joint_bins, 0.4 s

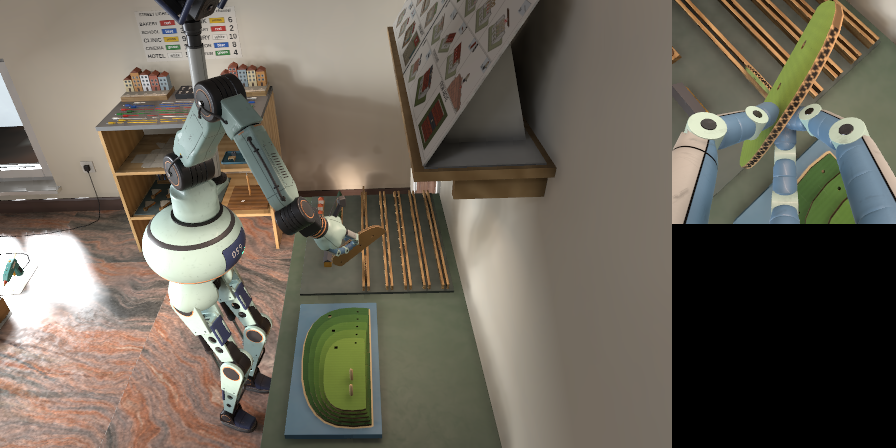R joints 29 33 101 57 59 -11, 527 -96 1038, 34 61 -72, 62 -72 -32, 1, tips 0 -13 146, 5 4 146, -5 4 146. Torso joints 320. Base. Camera 879 -1192 1909, -27 77 -57, 95 30 -6

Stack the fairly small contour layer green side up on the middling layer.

156 153 109 153 152 142 57 128 128 128 128 128 128 128 128 128 128 128 128 128
